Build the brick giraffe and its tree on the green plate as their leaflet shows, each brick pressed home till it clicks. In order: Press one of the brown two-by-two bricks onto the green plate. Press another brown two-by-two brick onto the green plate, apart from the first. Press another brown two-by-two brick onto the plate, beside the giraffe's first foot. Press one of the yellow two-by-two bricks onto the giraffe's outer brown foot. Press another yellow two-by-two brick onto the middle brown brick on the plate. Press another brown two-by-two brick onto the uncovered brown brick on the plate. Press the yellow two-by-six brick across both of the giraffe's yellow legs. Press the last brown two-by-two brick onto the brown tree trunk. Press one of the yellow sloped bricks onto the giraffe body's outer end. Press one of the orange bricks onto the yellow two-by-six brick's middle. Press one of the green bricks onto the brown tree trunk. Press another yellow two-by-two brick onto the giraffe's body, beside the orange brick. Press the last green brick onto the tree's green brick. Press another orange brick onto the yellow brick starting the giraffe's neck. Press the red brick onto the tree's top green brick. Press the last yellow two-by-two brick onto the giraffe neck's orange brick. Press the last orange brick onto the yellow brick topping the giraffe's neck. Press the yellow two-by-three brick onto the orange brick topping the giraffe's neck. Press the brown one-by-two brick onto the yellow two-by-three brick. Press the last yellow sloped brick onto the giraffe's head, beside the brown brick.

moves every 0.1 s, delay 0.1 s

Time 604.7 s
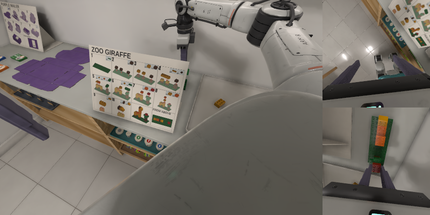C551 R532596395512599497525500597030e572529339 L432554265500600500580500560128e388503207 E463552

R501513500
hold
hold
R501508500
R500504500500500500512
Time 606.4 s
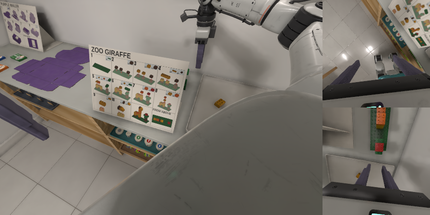C552 R552587387510599497535500594042e589528332 L432554265500600500580500560128e388503207 E463552

R550503480500508501500
R550505481500508501500
R551507481500508501500
R551507481500508501503
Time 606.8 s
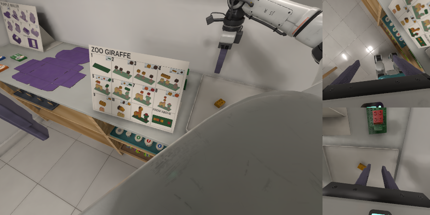C551 R574589379507600497547499588042e607532319 L432554265500600500580500560128e388503207 E463552

R550508481500508501500
R550508481500508501500
R550509481500508501500e519512467
R550510481501508501500e516513470
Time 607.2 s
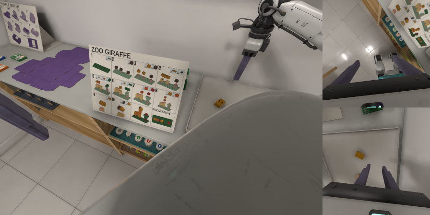C552 R596592370505600497557500582045e618537305 L432554265500600500580500560128e388503207 E463552

R549511481501508501500e514510470
R550511481500508500500e511509472
R550512481500508500500
R549513482501508501500
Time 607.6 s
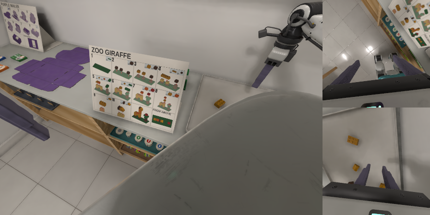C551 R618598362503600497567500574045e625542292 L432554265500600500580500560128e388503207 E463552

R549514482501508501500
R549515482501508500500e504507481
R548516482501507500500e503507485
R545518483501507500500e502505488
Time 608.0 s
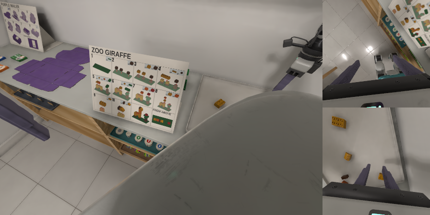C551 R639604354501600498575501566045e628544282 L432554265500600500580500561128e388503207 E463552

R539518486501506500500e501504492
R531517489501505500500e500504495
R520515493501504500500
R511513496
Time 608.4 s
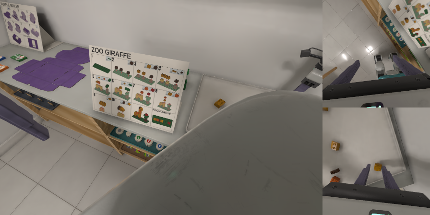C552 R655612348499600500581501559045e628546279 L432554265500600500580500560128e388503207 E463552

R505509498
R501505499
R500502500
hold
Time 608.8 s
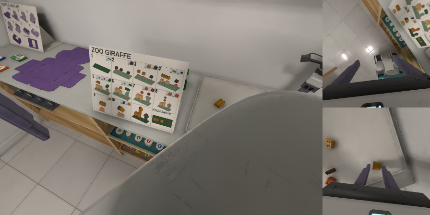C552 R657615348500600500581500558045e628547278 L432554265500600500580500560128e388503207 E463552

hold
hold
R501505500
R502509500
R501512500
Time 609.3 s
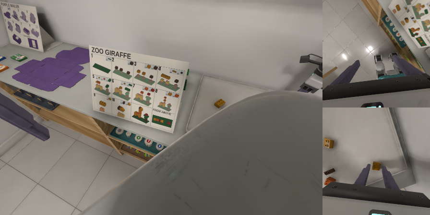C551 R657617348500600500581500558045e628547278 L432554265500600500580500560128e388503207 E463552

R500512500
R500510500
R500506499
hold
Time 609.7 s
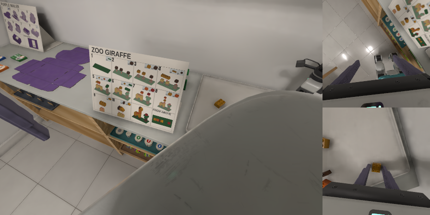C552 R657621348500600500581500558045e628548279 L432554265500600500580500560128e388503207 E463552

R500501500
R500500500500500500475
hold
hold
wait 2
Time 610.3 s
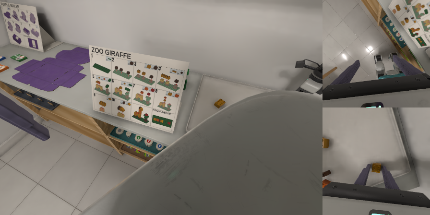C551 R657621347500600500581500558045e628549279 L432554265500600500580500560128e388503207 E463552

hold
R500499501
R497494501
R492488503500499500500
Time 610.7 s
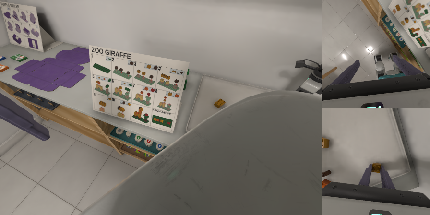C551 R657621348500600500581500558030e628549279 L432554265500600500580500560128e388503207 E463552

R480483507500498500500e500500498
R468480511500496500500e500501500
R459480515499494500500
R454481516499494500500
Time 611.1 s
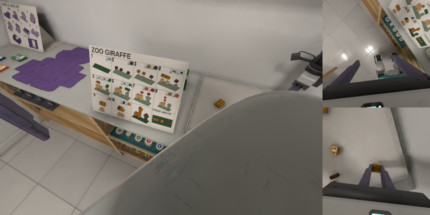C551 R647613351500600500578499562030e628548278 L432554265500600500580500561128e388503207 E463552

R451482517500494501500
R451483518500493501500e497497514
R451485518500493501500e495499520
R450486518500493501500e494497522
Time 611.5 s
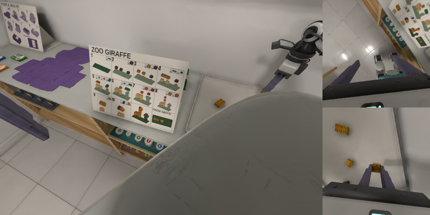C551 R626605359501600500572500570030e627545283 L432554265500600500580500560128e388503207 E463552

R449487518500493501500
R449487518500493500500
R450488518500493500500
R450488518500493501500
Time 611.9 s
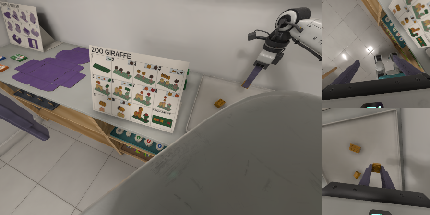C551 R604600367501600500564500577030e624543293 L432554265500600500580500560128e388503207 E463552

R450489519500493501500
R449489519500494501500
R449490518500494500500
R449490518500493500500
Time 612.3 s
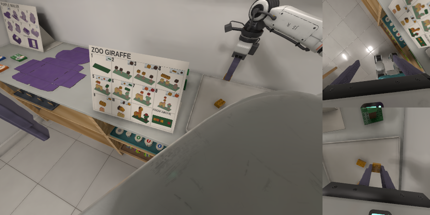C552 R581595374500600499556500583030e617537307 L432554265500600500580500560128e388503207 E463552

R449491518500493501500
R449492518501493501500
R449492519501493500500e468485527
R449492519501493500500
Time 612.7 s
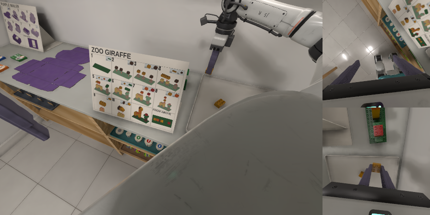C551 R556591383500600499546500589030e601530324 L432554265500600500580500560128e388503207 E463552

R449492519501493500500
R449495518500493501500
R449496519500493501500
R449498518501493500500
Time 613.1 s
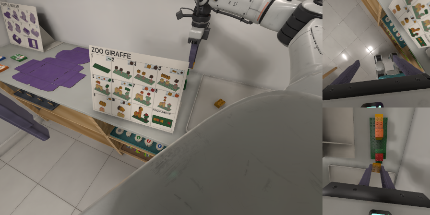C552 R536588390500600499537501593030e588526332 L432554265500600500580500560128e388503207 E463552

R450501518501493500500
R452504517501493500500
R460509515501495501500
R470513512501496500500
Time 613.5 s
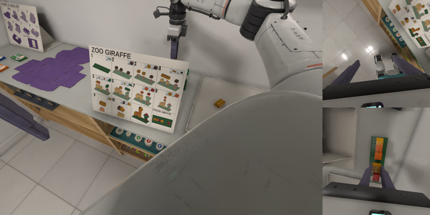C552 R515589398500600499528501596030e565525340 L432554265500600500580500560128e388503207 E463552

R483514507
R493513503501499500500
R499507501
R500502500
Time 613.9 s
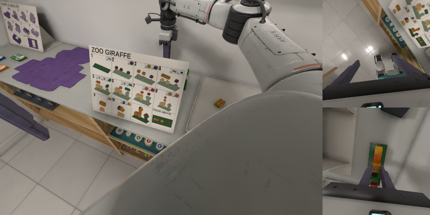C552 R508595400500600500525500597030e555527341 L432554265500600500580500560128e388503207 E463552

R500500500
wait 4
R501501500
R502502501500499501500
R501504501
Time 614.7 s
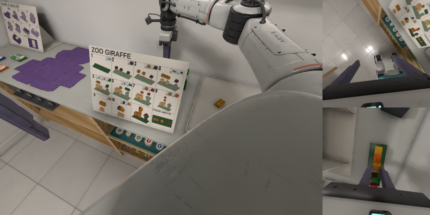C551 R509595400500600500525500597030e555528341 L432554265500600500580500560128e388503207 E463552

R500505500
R500506500
R500510500
R500514500
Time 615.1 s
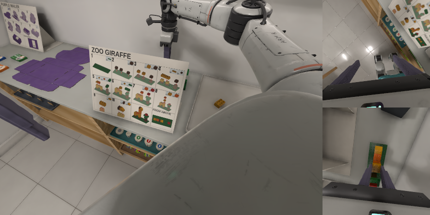C551 R509596401499600500524500597030e556528341 L432554265500600500580500560128e388503207 E463552

R500517500
R500518500499500499500
hold
hold
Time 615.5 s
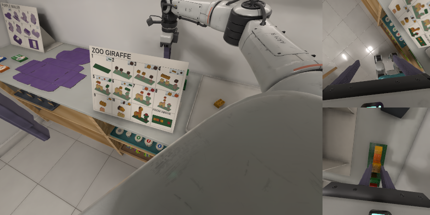C551 R509596401498600501524500597030e555529342 L432554265500600500580500560128e388503208 E463552

R500510500
R500502500
R500499500e498495500
R500498500
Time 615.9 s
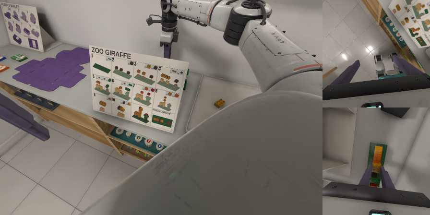C551 R509596400499600500524501597030e556528341 L432554265500600500580500561128e388503207 E463552

R499497500
hold
hold
hold
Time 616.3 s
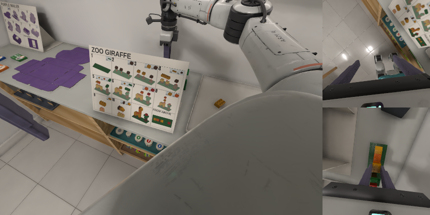C552 R509595400499600500524501597030e555527341 L432554265500600500580500560128e388503207 E463552

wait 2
R500501500
R500503500
R500505500
R500507500
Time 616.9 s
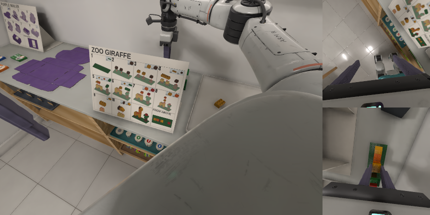C551 R509596400499600500524501597030e555527341 L432554265500600500580500560128e388503207 E463552

R500509500
R501512500
R501514500500500500500
hold
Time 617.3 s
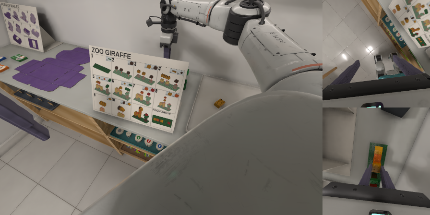C551 R509597401499600500524500597030e555528342 L432554265500600500580500560128e388503207 E463552

hold
hold
R500508500
R500504500500500500512
R500503500
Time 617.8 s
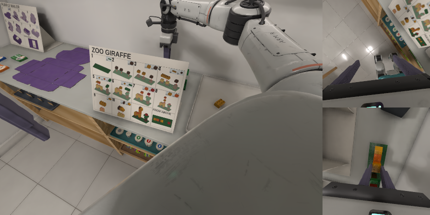C551 R509597401499600500524500597030e555528341 L432554265500600500580500561128e388503207 E463552

hold
R500501500
R500498500
R501491500
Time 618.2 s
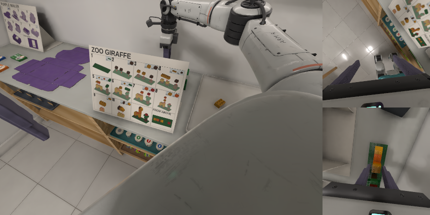C552 R509598400499600500524500597042e556528341 L432554265500600500580500560128e388503207 E463552

R503484498
R510476491500503499500
R519472484499505497500
R531479475498508496500
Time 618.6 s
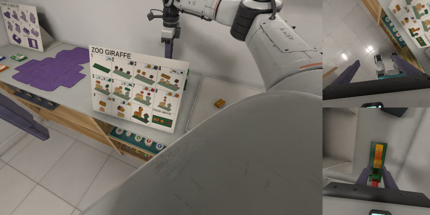C552 R512590398500600500527500596042e559525340 L432554265500600500580500560128e388503207 E463552

R540490469498510496500
R544499466498511496500
R544504464497511495500
R544508464497511495500
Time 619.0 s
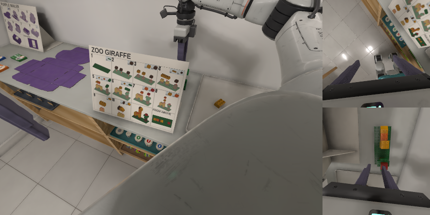C552 R529586384506600498541499591042e578523336 L432554265500600500580500560128e388503207 E463552

R544509464496511495500e540506480
R544510464496512496500
R543510464496512496500
R544510464496511495500
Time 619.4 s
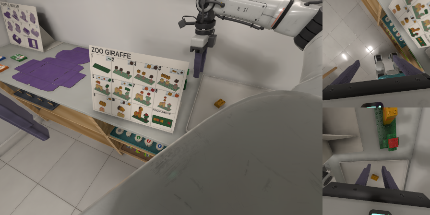C551 R548590369511599493556500583042e596527328 L432554265500600500580500560128e388503207 E463552

R543510464496511495503
R543510464495511496500
R543510464495511496500
R543509465496511496500
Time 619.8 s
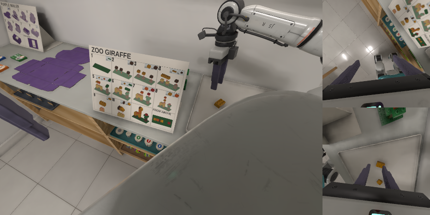C551 R567594353516598485569500573045e611534315 L432554265500600500580500560128e388503207 E463552

R543509464496511496500
R542510464495511497500
R542510464495512497500e519505461
R542509464495511497500e517494460
